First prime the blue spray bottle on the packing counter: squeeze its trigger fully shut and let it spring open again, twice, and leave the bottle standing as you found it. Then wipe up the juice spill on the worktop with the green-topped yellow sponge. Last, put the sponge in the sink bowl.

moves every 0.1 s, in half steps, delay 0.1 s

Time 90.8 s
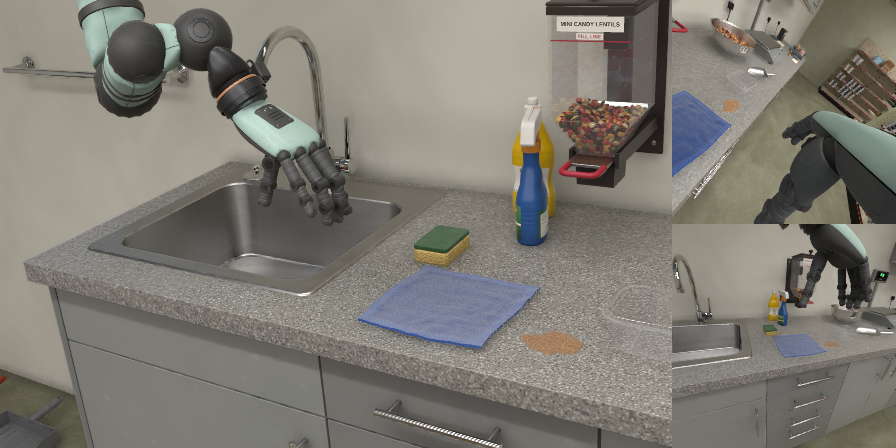C522 R480594510500600500583500445096t515488623i526605624m505606625r484606622l460602603e417564574

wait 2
Rr501490501l500498501
Rr504458494l505476507
Rr505436467l511447495
Rr504447447l512439468
Rr501475456l508459453
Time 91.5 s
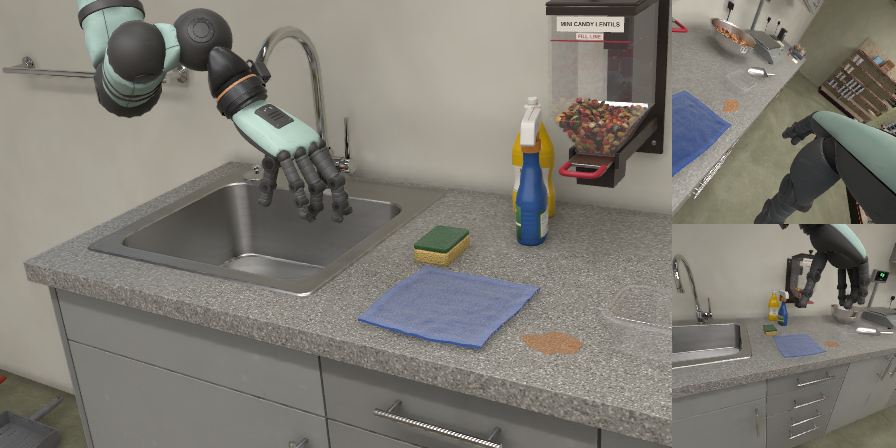C522 R480594510500600500583500445096t515488623i526605624m505606625r488552605l469563607e417564574

Rr500495477l502487464
Rr500499493l499501484
Rr500500494l500501494
R505500505498498498500t500503501i500497501m500496500r500501496l500500496
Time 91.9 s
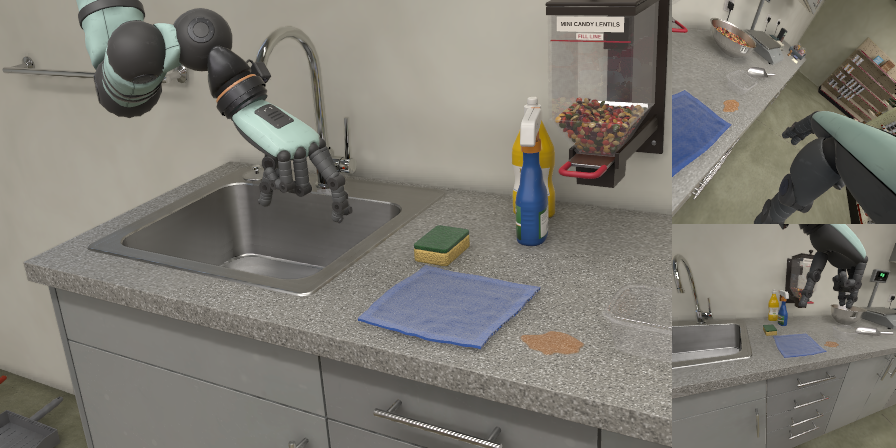C522 R480594510500600500583500445096t515488623i526605624m505606625r489539569l473538563e417564574

R511502515496492497500t500507501i499493501m500493500
R517504526495484497500t500510501i499490501m500490500
R523506535493476494500t500506501i500496500m500498500
R528508542493470494500t500510502i500495501m500494500r500500499l500501499
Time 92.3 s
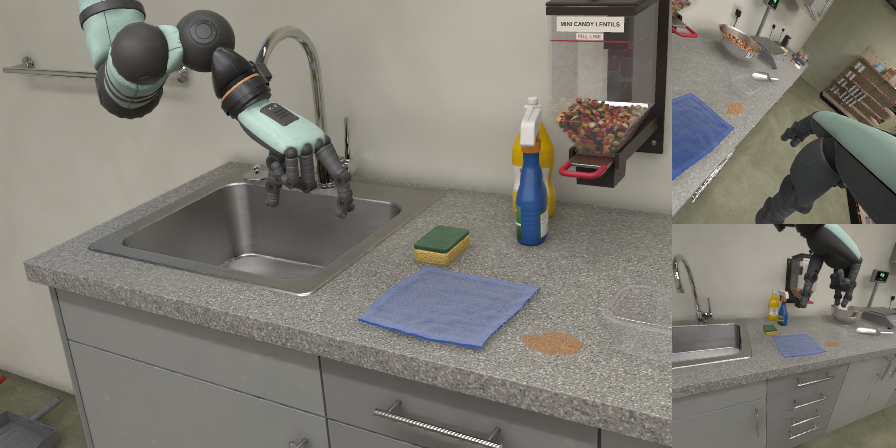C522 R483594513502600497587497450090t515494624i525598626m505600625r489540566l473537560e416566576

R532508543491468494500t500501500i500499500m500498500r500501500l500501500
R534506544489468494500t500502500i500496500m500495500
R531508547491466494500t500499499i500499499
R534508546491466492500t500505500i500499500m500496500
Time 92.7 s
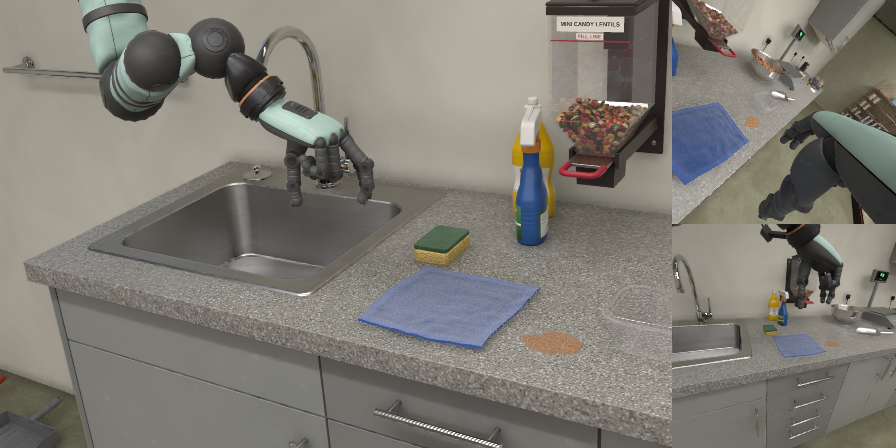C522 R490596522507599491596490472080t515500625i525594626m505595625r489540566l473538559e416568581

R531508547490468490500t501519501i500492501m500489500r500500497l500500498
R533508550490468490500t500500499i500499500m500499500r500499500l500499500
R537508550490468488500t500495499i500501499m500503500
R539508551493470486500m500506500
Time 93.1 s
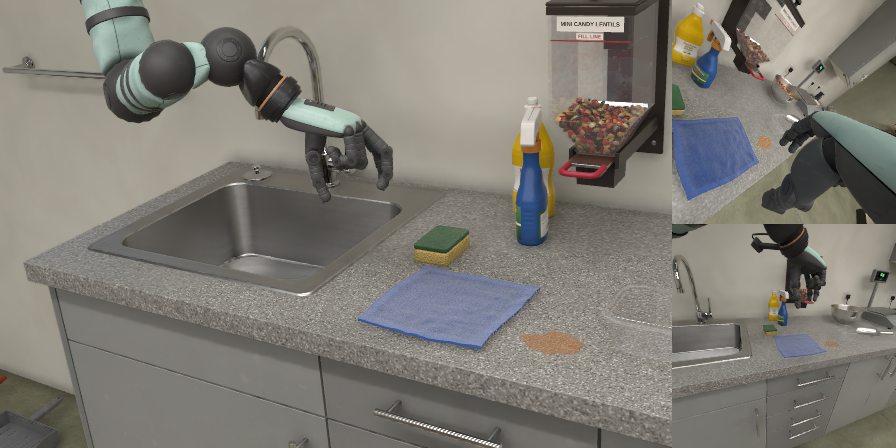C522 R497597533517598487599483498062t516511626i524589626m505587625r489541565l473538559e417570585

R536510554491470484500
R538510555491470482500i500501500
R539512559491472482500
R541510557490474480500
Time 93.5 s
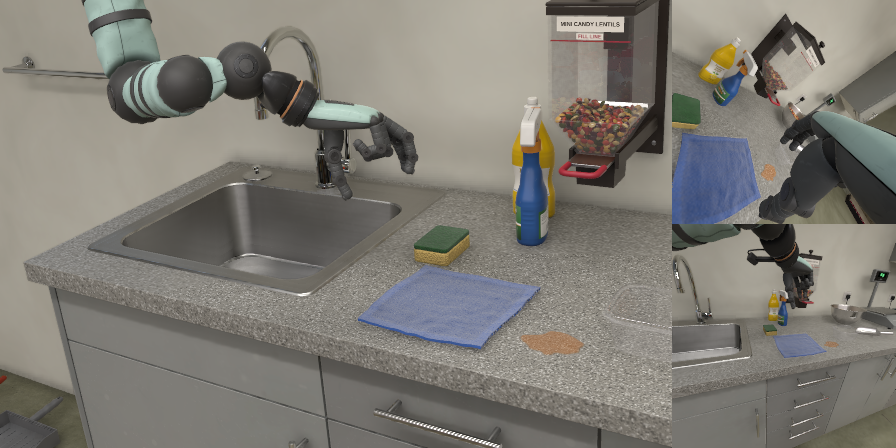C522 R507599546533593486592471525078t515500624i525593625m505593625r489540566l473537559e417572591

R541512561490476478500
R542512562489476475500
R544512564487478475500
R546512565487480473500
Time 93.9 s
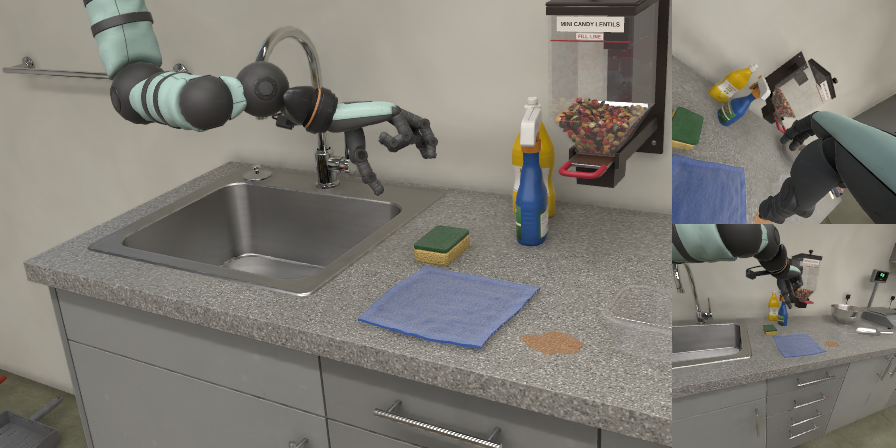C522 R518602560551585486580460545078t515500624i525593625m505593625r489540566l473537559e416574598

R546514566487482473500
R546514566485484472500
R547514569483486472500
R548514567481488472500
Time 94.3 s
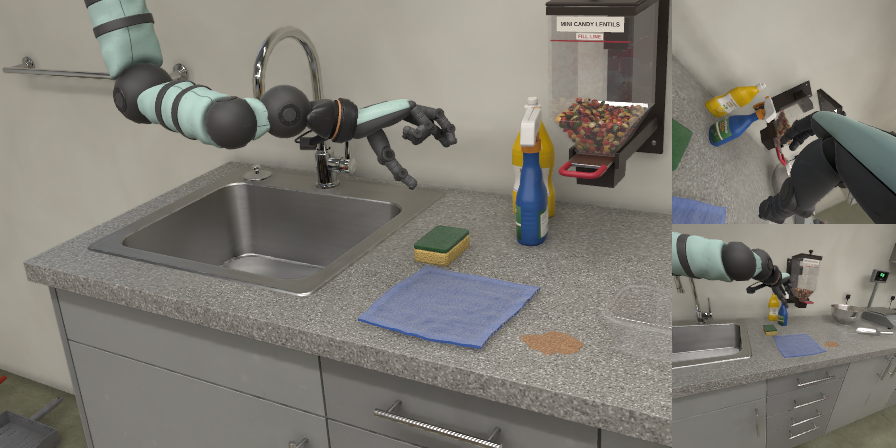C522 R527604573567573485566451558078t515500624i525593625m505593625r489540566l473537559e415575602

R548516567479490473500
R548516567477492475500
R548514567474492476500
R546512566472494478500
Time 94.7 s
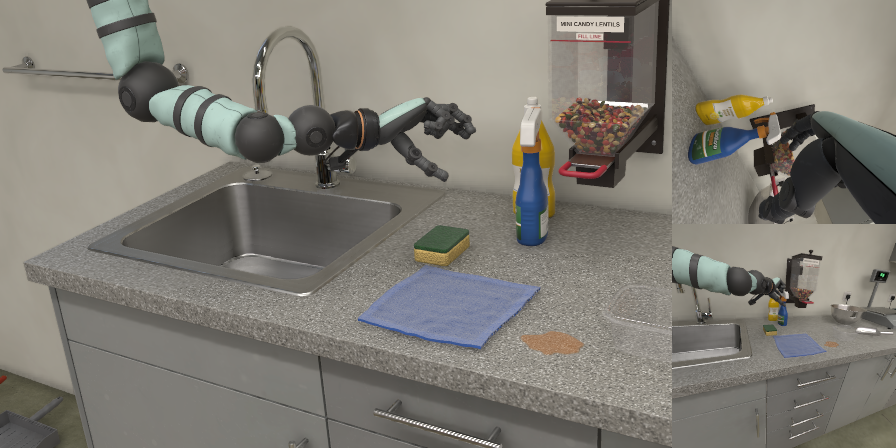C522 R540607589582553480549450572078t515500624i525593625m505593625r489540566l473537559e417575607

R546512566472496478500
R546514565471496480500
R546514563469496483500
R545512560468496485500
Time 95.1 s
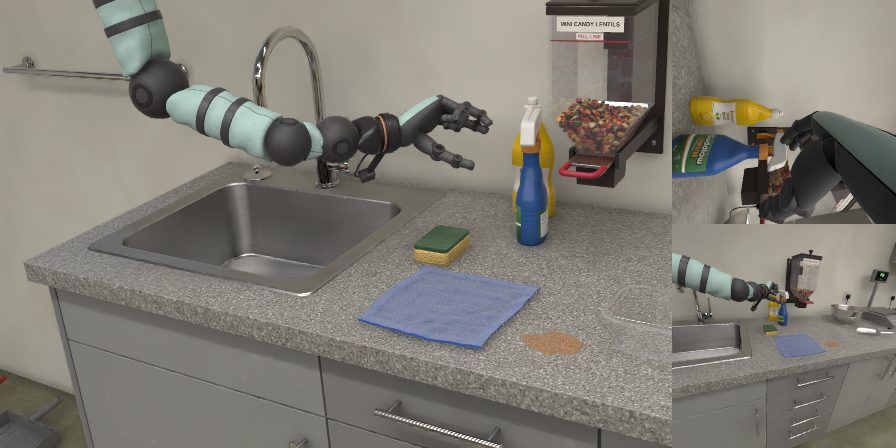C522 R550609603590534474539461583078t515500624i525593625m505593625r489540566l473537559e423574610

R539512557470498488500
R532508545475498491500
R522506533483498494500
R513504517491500496500
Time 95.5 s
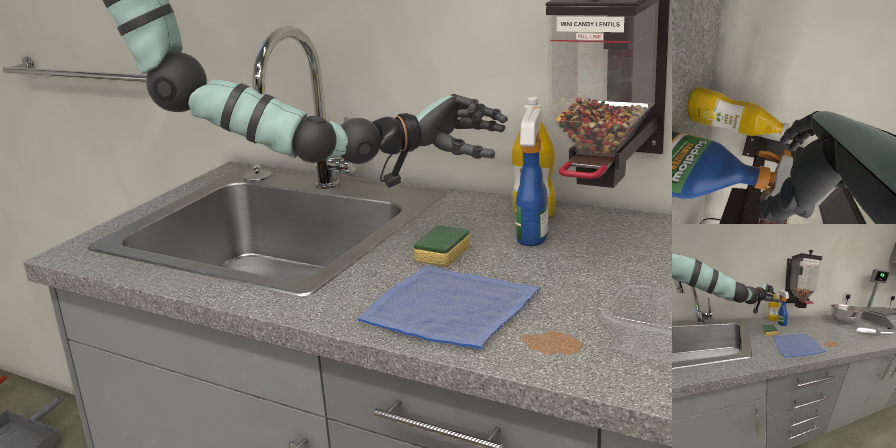C522 R558610614593521470535474590078t515500624i525593625m505593625r489540566l473537559e428573611

hold
R500500500
hold
hold
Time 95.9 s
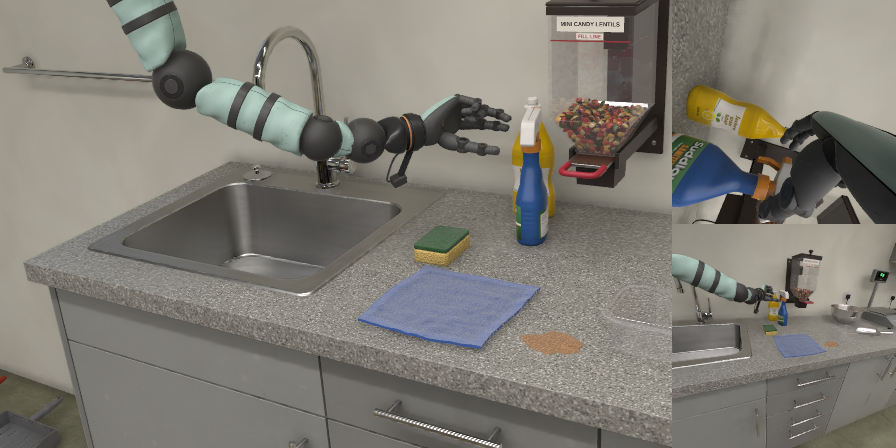C522 R560611616593518469535478591078t515500624i525593625m505593625r489540566l473537559e429573612

R507502497
R519506496
R534510495
R546514493
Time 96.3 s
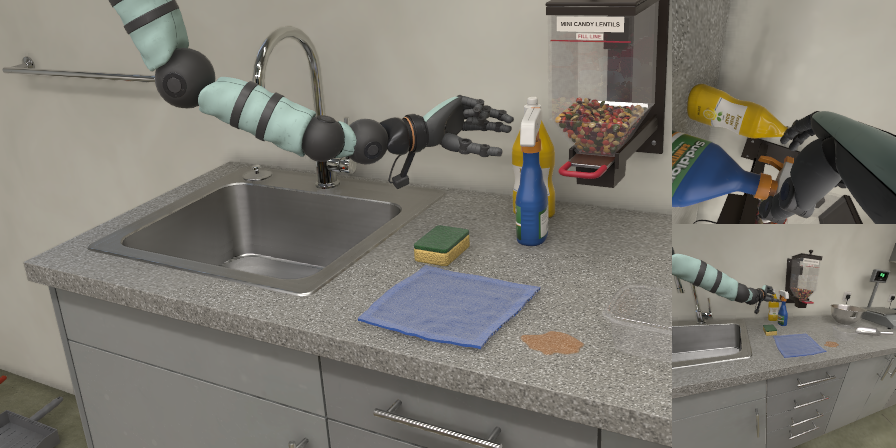C522 R562612615593518469535478591078t515500624i525593625m505593625r489540566l473537559e435570610

R547512491
R539506490
R526506491
R522506492t500501500i500499500
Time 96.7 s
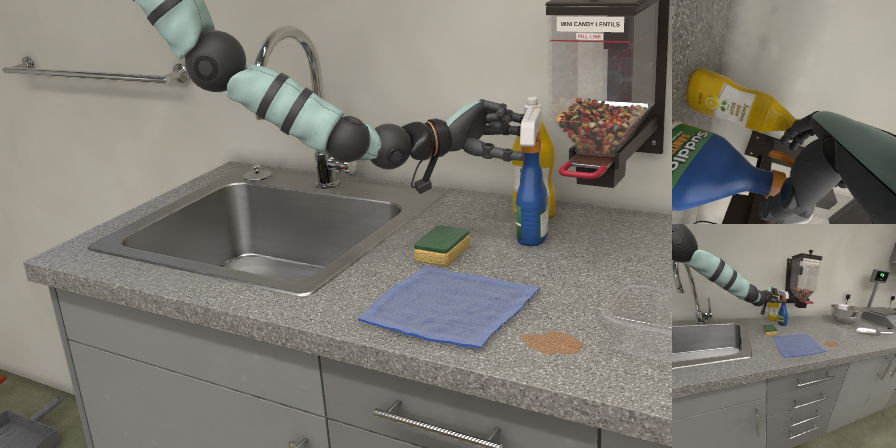C522 R571614613593518469535477591078t515500624i525593625m505593625r489540566l473537559e449563607

R513504495t500505500i500495500m500496500
Rt500508500i499492500m500493500
Rt500510500i499490500m500490500
R500500500t500511500i499489500m500489500
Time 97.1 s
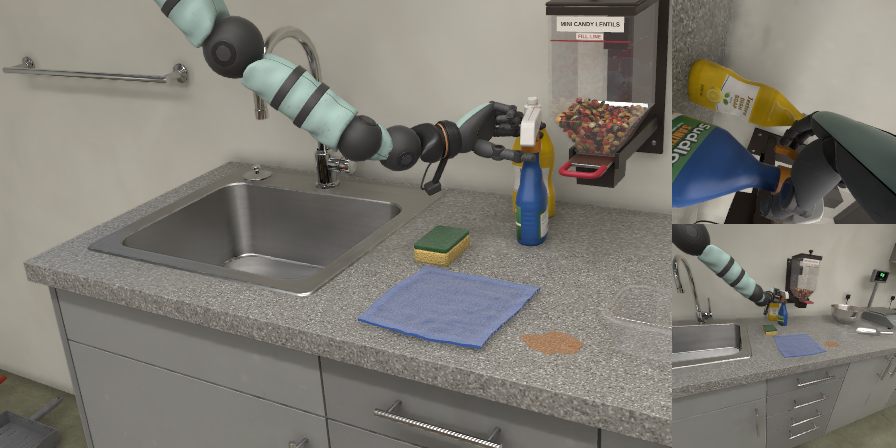C522 R574615612593519469535478591067t515506624i524587625m505588625r489540566l473537559e453560606

R500500498498498502500t500506500i499489500m500489500
R499500496t500498500i499489500m500500499
R497500493498498502500t500508500i500498500m500497499
R497500493496498501500t501524497i500495499m500492498r500500497l500500498
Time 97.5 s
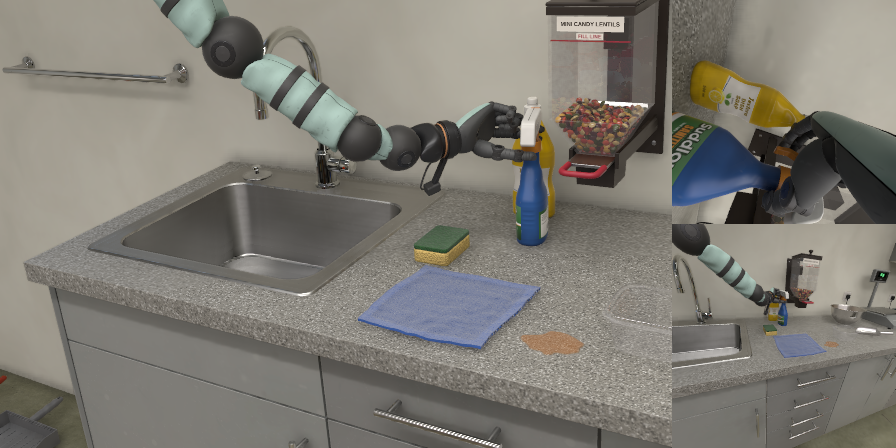C522 R574615612593519470534479592059t516506624i523578626m505582625r489540566l473537559e453560605

Rt502538493i499489498m500485497
R499500496498498502500t501536492i499486497m500483496r500500497l500500497
Rt500532491i499484497m500477494r500500497
Rt500529492i499485497m500474493r500500497l500500498
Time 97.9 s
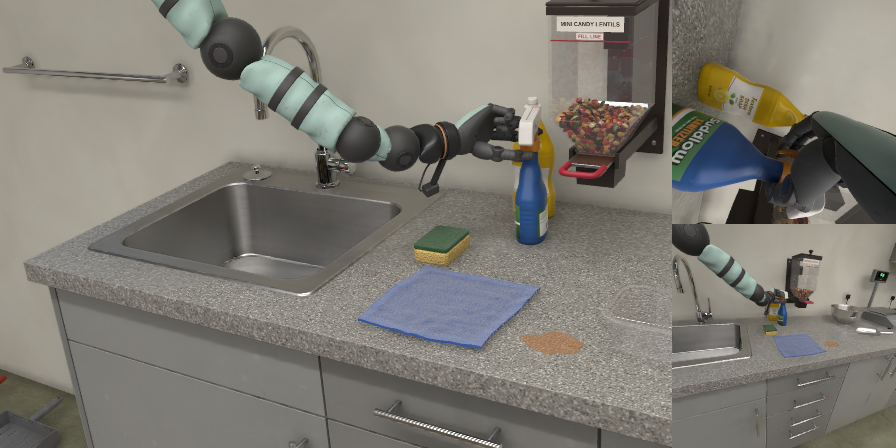C522 R573615611594519471533481593044t517519624i523574625m505582625r489540563l473537557e453561604

Rl500500498
Rt500531491m500477493r500500497l500500498
Rt500533491i499489498m500478494l500500498
hold
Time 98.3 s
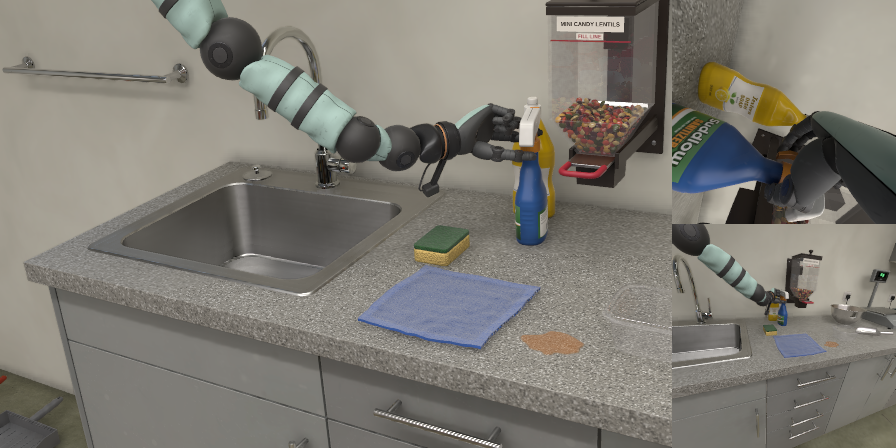C522 R573615611594519471533481593043t517517624i523571625m505580625r489540560l473537555e453561604

Rt499533491r500501498l500501498
hold
hold
R502496498r500501499l500501499
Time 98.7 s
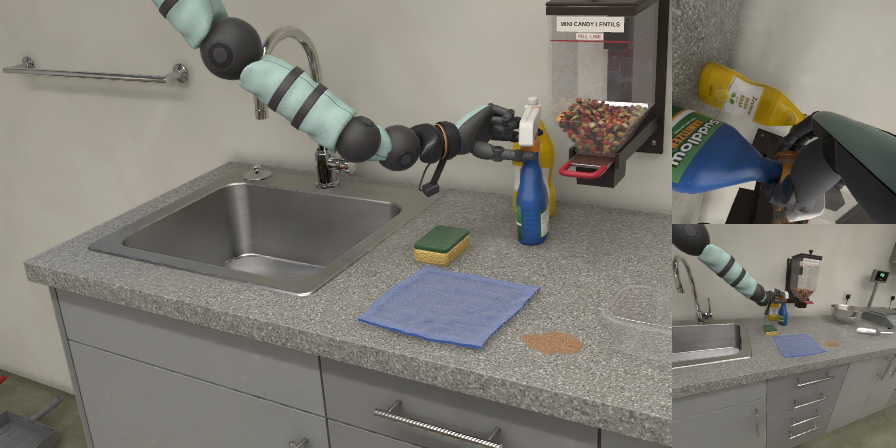C522 R573615611594519471533481593043t517517624i523571625m505580625r488541557l473538553e453560604

hold
hold
Rt499533490r500502499l500501499
hold
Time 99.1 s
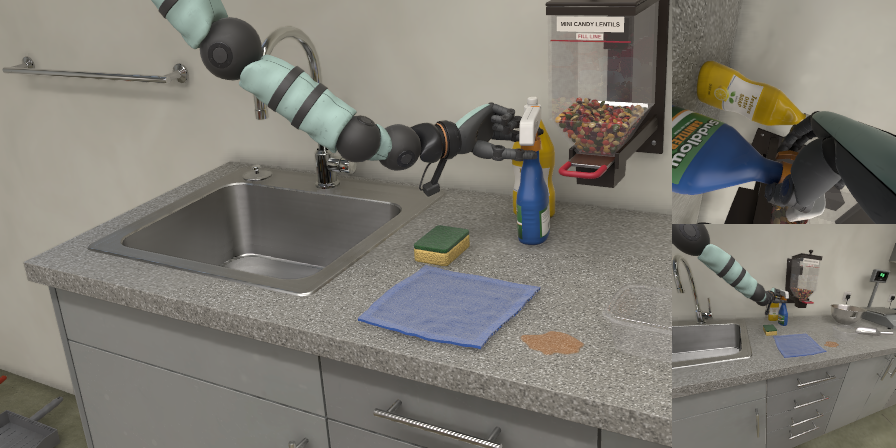C522 R573615611594519471533481593043t516517624i523571625m505580625r488541556l473539552e453561604

Rt499523494i500492498m500484496r500501500
Rt500507499i500498499m500495499r500499501
R502498502t501500500i500501500m500501500l500499501
Rt501500500
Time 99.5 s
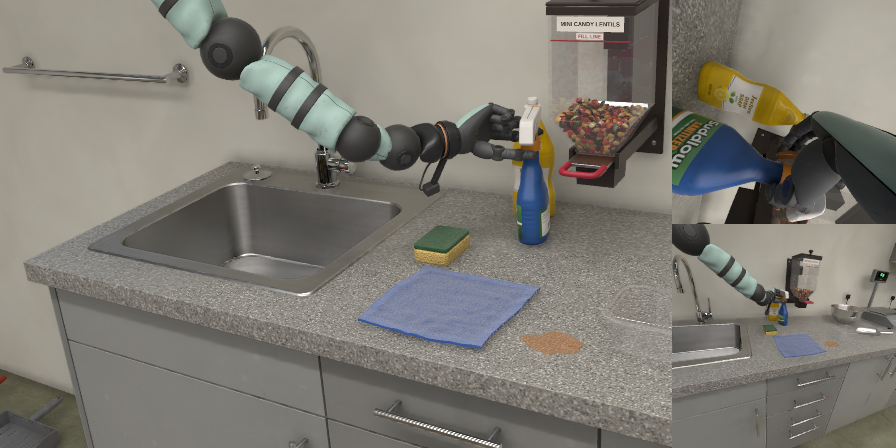C522 R573615611594519471533481593044t516516624i523571625m505580625r488543556l472540551e453561604

R502498502500502498500t499501500i500500501m500501500
R504500503502502498500t498503500i500498500
R503500505t498502500i500499500m500503500
R503498505502502498500t498499500i500505499m500507500r500499503l500499502
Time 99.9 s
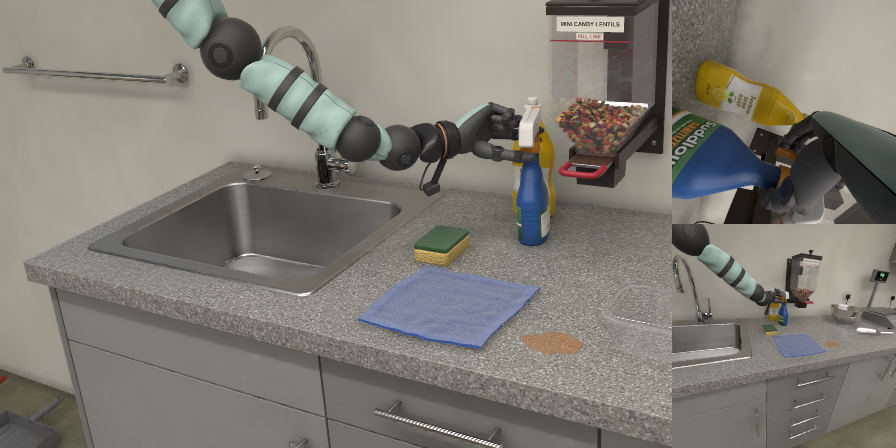C522 R574615611594519470533480592056t517510625i523578626m505583626r488542557l473539552e453560605

R501498504502502498500t498497499i501509499m500511499r500499505l500499505
R503498505t497493500i501513499m500511500r500499505
R502500502502502500500t497491499i501513499m500508500r500499506l500500505
Rt499494500i501506500m500503500
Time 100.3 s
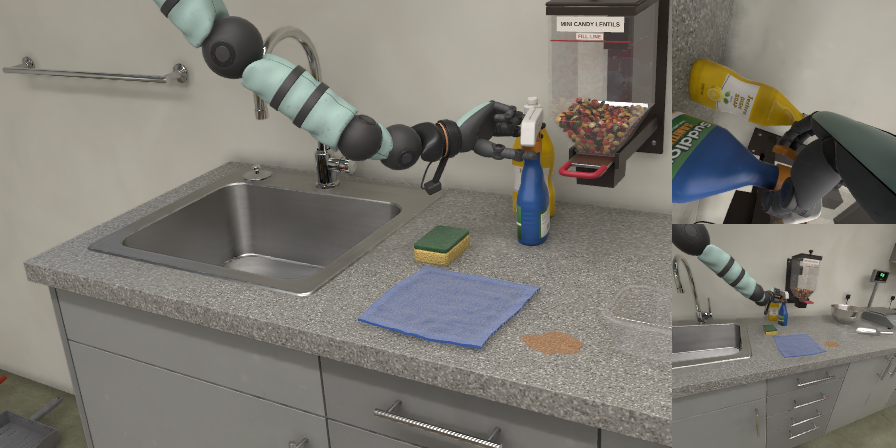C522 R574614612593518470534479592069t515506624i524587625m505593625r489541561l473538556e453560605

Rt500498500
Ri500498501m500498500r500500502l500500501
Rt501501500m500498500
Rm500497500
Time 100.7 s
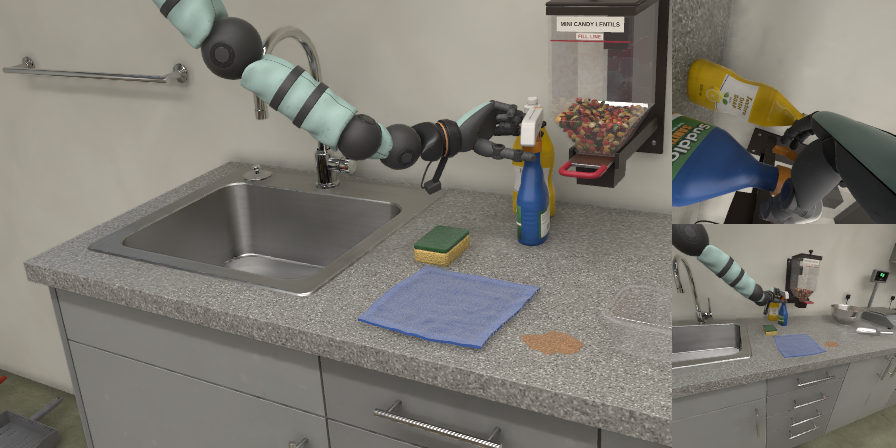C522 R574614612593519469535478591078t514501624i525593625m505595625r489540566l473538559e453561606

hold
hold
hold
R500502502
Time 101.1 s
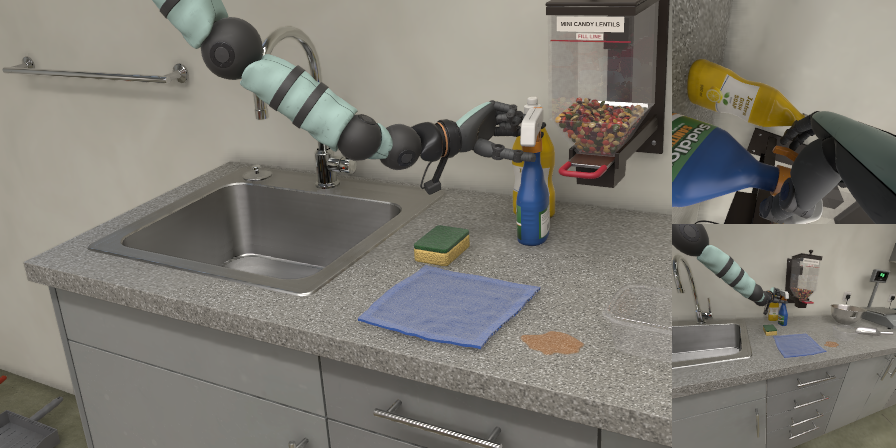C522 R574614612593519469535478591076t515501624i525592626m505593625r489540566l473538559e453561606

hold
hold
hold
Rt500503500i500499500m500498500
